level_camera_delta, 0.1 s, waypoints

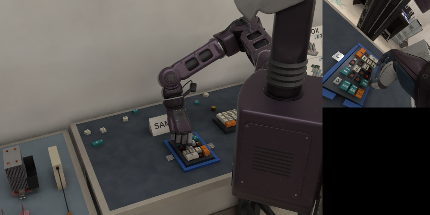R 36 706 946, -5 99 12, 33 14 -93, 15, tips 14 20 90, 14 59 92, 6 37 62, -8 34 55, -18 33 50. Base. Camera 758, -2 52 85, 100 4 0

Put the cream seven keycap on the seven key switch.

R536488623495589520501t500499500i500501500m500500500r500500499l500500500 B500500500
